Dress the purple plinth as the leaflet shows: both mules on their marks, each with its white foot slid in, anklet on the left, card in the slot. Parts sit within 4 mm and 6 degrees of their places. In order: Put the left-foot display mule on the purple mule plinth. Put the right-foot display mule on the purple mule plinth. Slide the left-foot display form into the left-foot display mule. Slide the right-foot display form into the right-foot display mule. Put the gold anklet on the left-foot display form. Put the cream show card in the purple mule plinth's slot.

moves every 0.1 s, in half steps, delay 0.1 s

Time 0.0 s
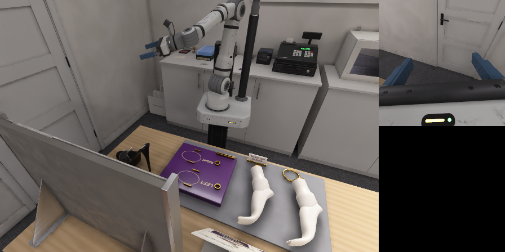C536 R444567496404527509506488599110e561532558

hold
R500494500
R500482500e500482500
R500464500e500464500
R500450500e500452500
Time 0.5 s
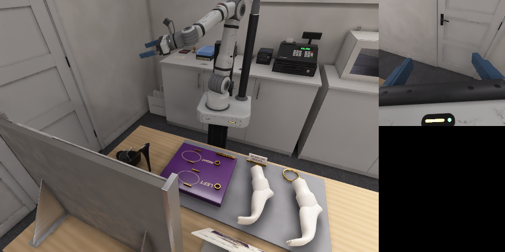C536 R444565496404527509506488599110e561532558

R500444500e502454501
R500448500e502456501
R500454500e500456500
R500458500e500456500
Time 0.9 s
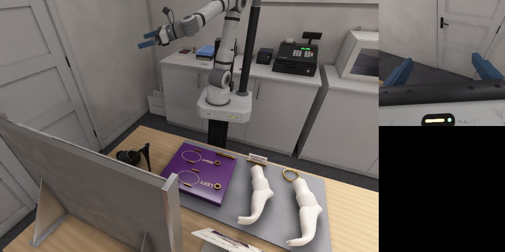C536 R444554496404527509506488599110e561522558

R500458500e500456500
R500464500e498456499
R500478500e499466497
hold
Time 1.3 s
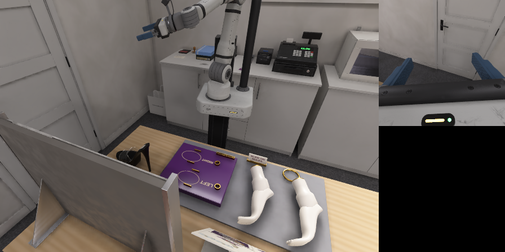C536 R444546496404527509506488599110e561514558

hold
hold
hold
hold
R503510486492502497460
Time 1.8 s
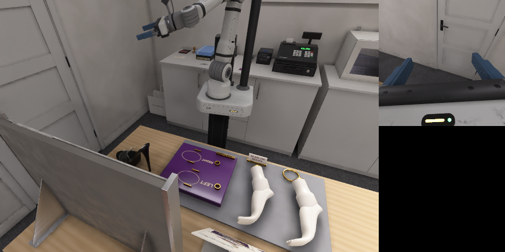C536 R444546496404527509506488599110e561511558

R506520470485504495460
R510534448477508492460
R514544435472510488460
R517550428469512487460
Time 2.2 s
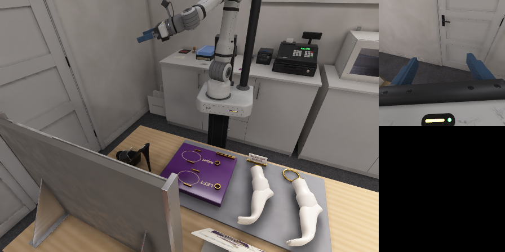C536 R445551489405531509509499600086e557511555

R518552426465512485460
R518552424464512487460
R517552421464510487467
R517554421465510485500
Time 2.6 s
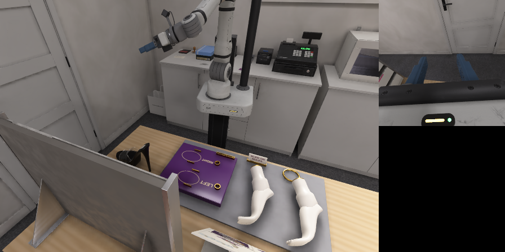C536 R449561474409541508518522596050e549509546

R517552423465512485500
R518552424465512485500
R519552422465512485500
R519552422465510485500
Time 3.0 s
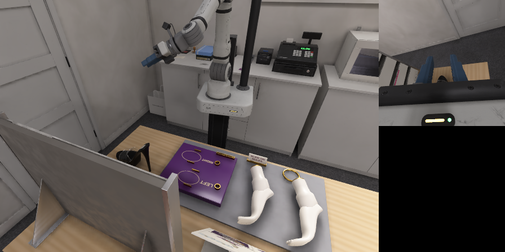C536 R452572459414551504529542586030e542509535

R517552421464510487500
R517550421464510487500
R519550422465512485500
R517550421465512485500
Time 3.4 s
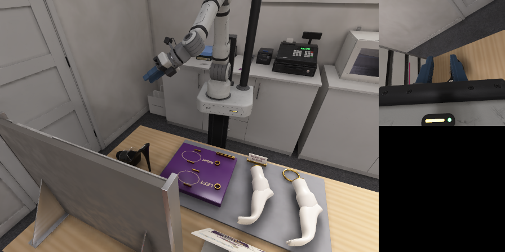C536 R455582443419558497540559570030e537510523

R517550421464512487500
R517550421464510487500
R519550422464510487500
R519550422463510485500
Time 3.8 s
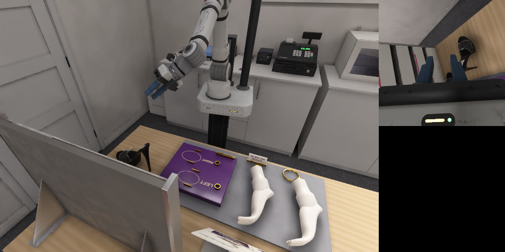C536 R458592427424563488550570551030e534513512

R517550421463512485500
R517548421465512485500
R517548421464510487500
R520548420464510487500
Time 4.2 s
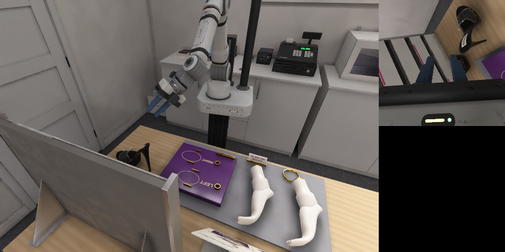C536 R461602411428566478561575527030e531518501

R519548422464510487500
R517548421465512485500
R517548421465512485500
R517546421464510487500
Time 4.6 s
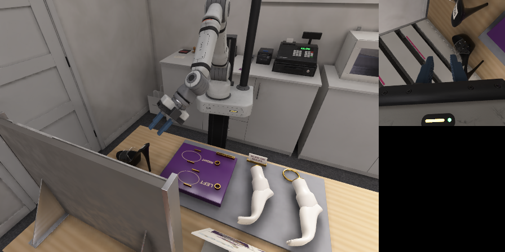C536 R465612395432566468568573504030e529524490

R517546421464510487500
R517546421464510487500
R517546421465512485500
R517544428466510488500
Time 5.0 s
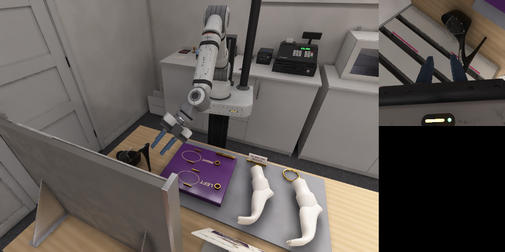C536 R468621379434562457574565481030e528532478

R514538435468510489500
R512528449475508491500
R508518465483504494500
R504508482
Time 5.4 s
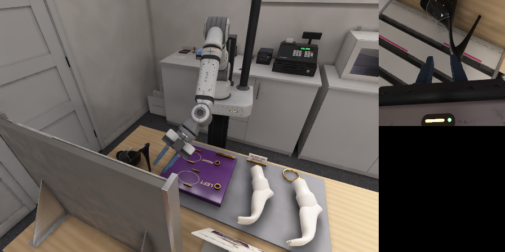C536 R470628366435558450576554464030e527540469

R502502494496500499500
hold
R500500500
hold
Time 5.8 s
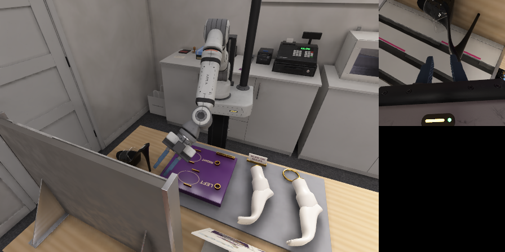C536 R471629365436557449576553463030e527542467

hold
R501498498
R507498481500498500500
R513498464499496502500
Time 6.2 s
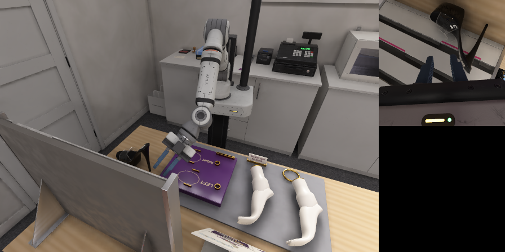C536 R471629364436557449576553463030e527542467

R513500456499494502500
R511498462
R506498477
R503498491
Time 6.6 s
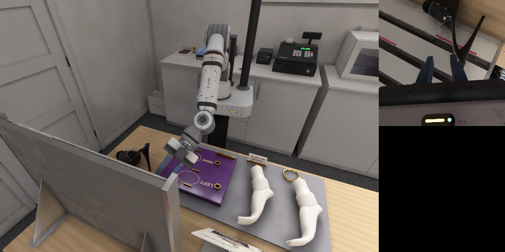C536 R473629356437556447577553465030e528546464

hold
hold
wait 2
R514498514500496500500
R529498525498494499500
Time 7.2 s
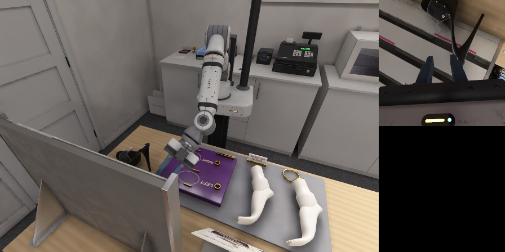C536 R473629356437556447577553465030e528547463

R544498539498494499500
R549498543500494500500
R542500538500494500500
R530500530500494500500
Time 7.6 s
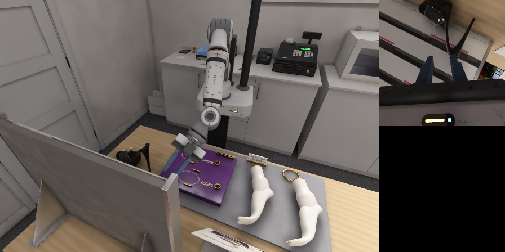C536 R481629362439556444578553468030e531541468

R516500516
hold
hold
R500500500
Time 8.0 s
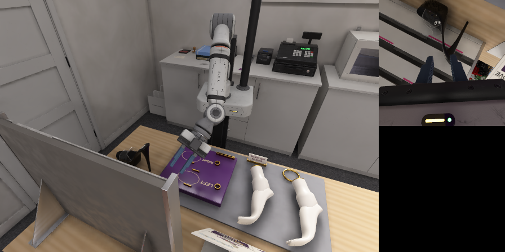C536 R485629366441556442579553470030e533538470

hold
B503500500
B510500500
B520500500
B530500501
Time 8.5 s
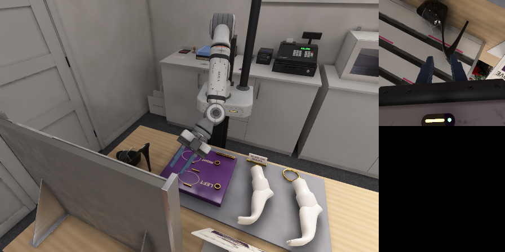C536 R484628365441556442579553469030e532538469

B536500501
B537500501
B534500501
B527500501
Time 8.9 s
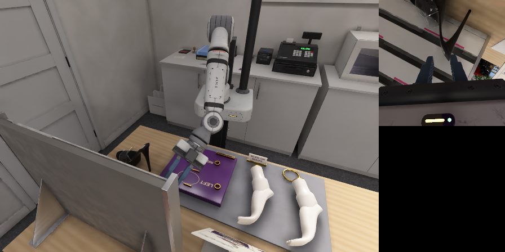C536 R481629352441556442579553470030e529538456

B518500501
hold
hold
hold
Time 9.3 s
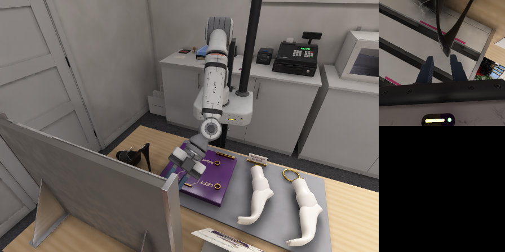C536 R479629344441556442579553470030e527538449

R493500513500502500500 B500500500
R486500523500504500500
R479498535500506500500
R478498539502506501500
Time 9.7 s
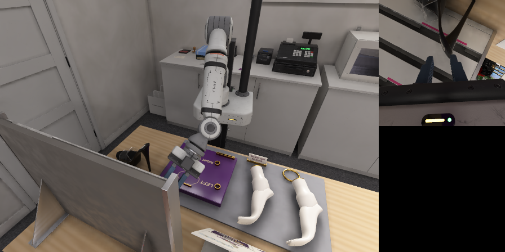C536 R477629346440556443579553469030e526537450

R479502535
R484500526502504501500
R491500514
hold
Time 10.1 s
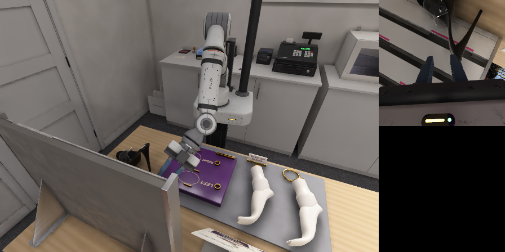C536 R474629353438556445578553467030e525534453

R500500500
hold
hold
hold
R495518496
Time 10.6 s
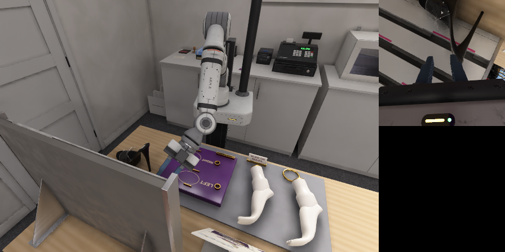C536 R473629354438556446577554466030e525534453

R490538492
R486562486501500498500
R481572483
R476572479
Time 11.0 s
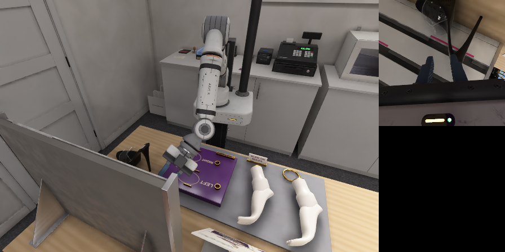C536 R472635352438556446578553466030e524538449

R469562474
R468546472
R468536472
R473526474
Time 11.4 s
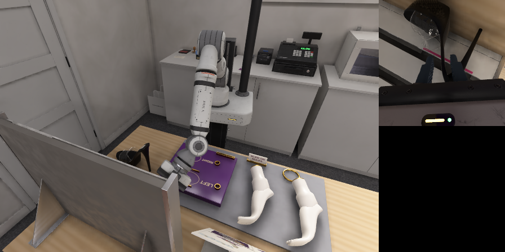C536 R466648347438557446578553466030e519548441

R478520479
R487512489
hold
hold
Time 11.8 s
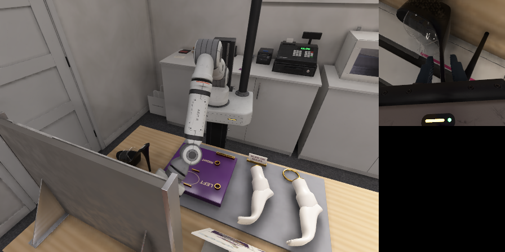C536 R461653343438557446578553466030e516554438

hold
hold
R500498500500500500470
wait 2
R500500500
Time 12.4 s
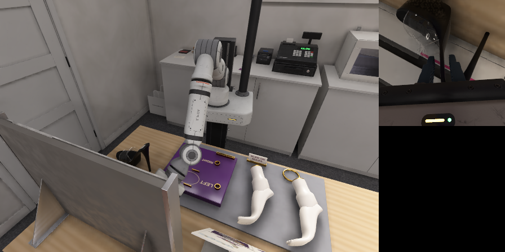C536 R461653343438557446578553466021e516554438

hold
hold
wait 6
R499496502
R499478502
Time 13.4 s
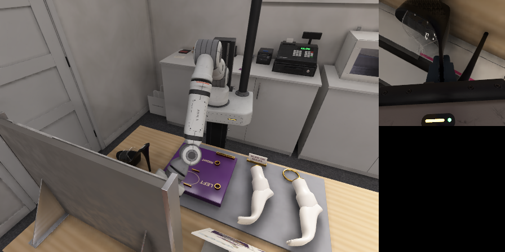C536 R461653343438557446578553467006e516554438

R503456503
R519432513
R539424529499502502500
R564438546
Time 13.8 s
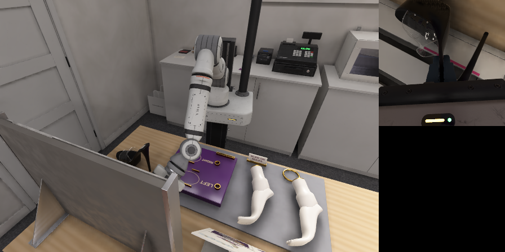C536 R462646344438557446578552466006e517549441

R581460560499502502500
R589478565499502502500
R591480568
R591480568499502502500
